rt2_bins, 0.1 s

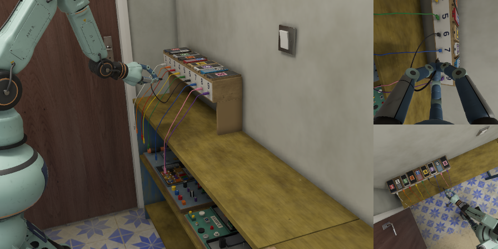R 558 239 999, 88 26 -39, 46 -59 66, 0, tips 0 -6 149, 5 3 148, -8 6 149. Base. Camera 1 -1342 1460, 37 85 -37, 91 -42 -5

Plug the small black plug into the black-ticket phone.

0 135 124 130 136 124 117 255 128 128 128 128 128 128 128 128 128 128 128 128
